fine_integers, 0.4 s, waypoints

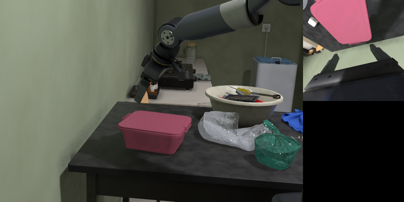R 442 508 947, 46 35 -81, -87 35 -34, 100. Camera -689 404 1206, 96 8 -25, 9 -100 4
44219,50841,94686,-15119,20199,83,10023

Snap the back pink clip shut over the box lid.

43880,50087,94919,-15248,20234,152,11000
